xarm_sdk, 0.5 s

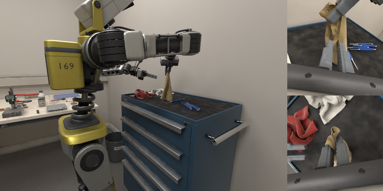R 555 75 577, 28 45 -85, 85 -53 -1, 7. L 484 118 552, 72 -64 -25, -66 -75 0, 11. Base. Camera -117 -626 614, 55 81 -20, 83 -56 0
right.set_servo_cartesian([554.9, 74.6, 577.2, -179.6, -32.1, 57.9])
right.set_gripper_position(54)
left.set_servo_cartesian([484.2, 117.6, 552.2, -179.7, -75.4, -42.0])
left.set_gripper_position(82)
base.move(0.0, 0.0, 0.0)

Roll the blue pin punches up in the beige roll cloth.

right.set_servo_cartesian([555.0, 74.4, 577.6, -179.7, -32.1, 57.9])
right.set_gripper_position(35)
left.set_servo_cartesian([484.2, 117.5, 552.3, -179.7, -75.4, -42.0])
left.set_gripper_position(78)
base.move(0.0, 0.1, 0.0)
